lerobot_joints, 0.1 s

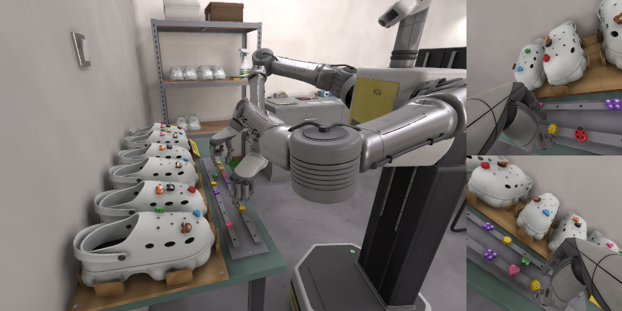R joints 94 58 -115 125 32 -51 103, 610 -128 41, 1 0 -100, 98 22 1, 16, tips 15 28 135, 16 73 136, 7 47 80, -11 43 71. L joints 73 45 -69 113 -128 114 -55, 543 150 40, 1 1 -100, -65 -76 -1, 16, tips 15 -28 135, 16 -73 136, 7 -47 80, -11 -44 72. Torso joints 613. Camera 586 733 430, -3 -92 -39, -100 3 -1
{"right_j1.pos": 94.2, "right_j2.pos": 58.1, "right_j3.pos": -115.3, "right_j4.pos": 125.2, "right_j5.pos": 32.1, "right_j6.pos": -51.2, "right_j7.pos": 103.2, "right_grip.pos": 15, "right_thumb_x.pos": 14.7, "right_thumb_y.pos": 27.6, "right_thumb_z.pos": 134.7, "right_index_x.pos": 16.4, "right_index_y.pos": 73.1, "right_index_z.pos": 135.7, "right_middle_x.pos": 7.2, "right_middle_y.pos": 46.7, "right_middle_z.pos": 79.8, "right_ring_x.pos": -10.9, "right_ring_y.pos": 43.4, "right_ring_z.pos": 71.1, "left_j1.pos": 72.8, "left_j2.pos": 44.9, "left_j3.pos": -69.4, "left_j4.pos": 113.2, "left_j5.pos": -127.6, "left_j6.pos": 113.7, "left_j7.pos": -55.1, "left_grip.pos": 15, "left_thumb_x.pos": 14.8, "left_thumb_y.pos": -28.1, "left_thumb_z.pos": 134.6, "left_index_x.pos": 16.0, "left_index_y.pos": -73.2, "left_index_z.pos": 135.6, "left_middle_x.pos": 7.3, "left_middle_y.pos": -46.5, "left_middle_z.pos": 80.0, "left_ring_x.pos": -10.8, "left_ring_y.pos": -43.6, "left_ring_z.pos": 71.6, "t1.pos": 613.0}

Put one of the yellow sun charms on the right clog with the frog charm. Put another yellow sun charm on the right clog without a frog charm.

{"right_j1.pos": 92.3, "right_j2.pos": 57.3, "right_j3.pos": -115.3, "right_j4.pos": 124.3, "right_j5.pos": 30.1, "right_j6.pos": -51.5, "right_j7.pos": 104.3, "right_grip.pos": 15, "right_thumb_x.pos": 15.3, "right_thumb_y.pos": 28.7, "right_thumb_z.pos": 134.7, "right_index_x.pos": 16.4, "right_index_y.pos": 72.2, "right_index_z.pos": 135.7, "right_middle_x.pos": 7.2, "right_middle_y.pos": 46.7, "right_middle_z.pos": 79.9, "right_ring_x.pos": -10.9, "right_ring_y.pos": 43.9, "right_ring_z.pos": 70.8, "left_j1.pos": 73.3, "left_j2.pos": 44.5, "left_j3.pos": -72.4, "left_j4.pos": 112.3, "left_j5.pos": -127.5, "left_j6.pos": 111.7, "left_j7.pos": -53.3, "left_grip.pos": 15, "left_thumb_x.pos": 14.9, "left_thumb_y.pos": -29.2, "left_thumb_z.pos": 134.6, "left_index_x.pos": 15.8, "left_index_y.pos": -72.9, "left_index_z.pos": 135.6, "left_middle_x.pos": 7.2, "left_middle_y.pos": -46.6, "left_middle_z.pos": 80.2, "left_ring_x.pos": -10.8, "left_ring_y.pos": -43.5, "left_ring_z.pos": 71.6, "t1.pos": 614.1}
